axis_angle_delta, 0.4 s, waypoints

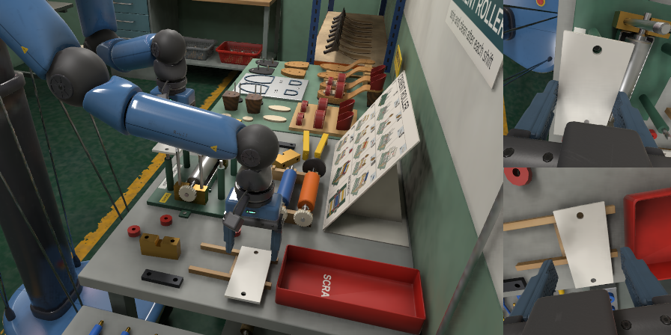R 625 -222 915, 0 0 -100, 100 2 0, 77. L 359 49 979, 0 0 -100, 100 0 0, 67. Base. Camera 745 -787 1467, -18 82 -54, 97 24 3

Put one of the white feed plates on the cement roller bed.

right position: 0.0 0.0 0.0
left position: 0.0 0.0 -1.0; gripper: 5.4
base: 0.0 0.0 0.0
